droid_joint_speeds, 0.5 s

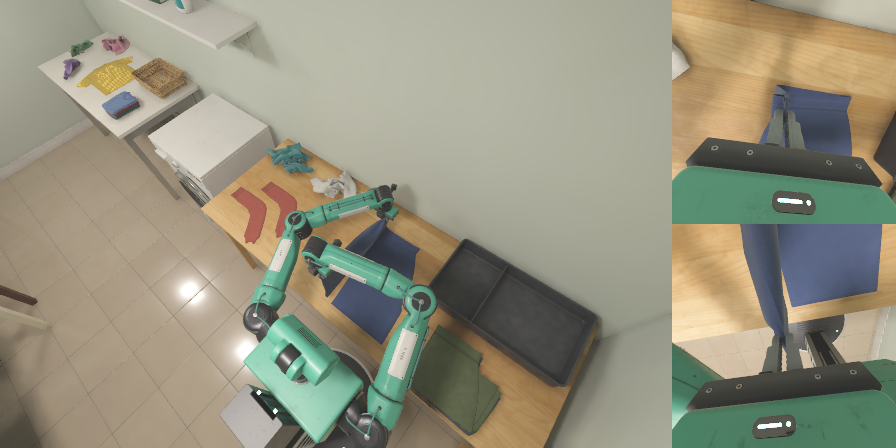R joints 111 -12 -78 92 -69 96 -74, 349 209 268, -1 0 -100, 0 -100 0, 7. L joints 93 28 -83 65 83 -90 37, 776 210 154, 17 0 -99, 0 -100 0, 5. Torso joints 530. Base. Camera 76 -230 1415, 35 40 -84, 66 -75 -8

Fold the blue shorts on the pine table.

[-0.14, 0.32, 0.00, 0.44, -0.12, -0.19, 0.10, 0.95, 0.00, -0.14, -0.08, -0.03, -0.12, -0.04, 0.11, 0.98, 0.000, 0.000, 0.000, 0.000]
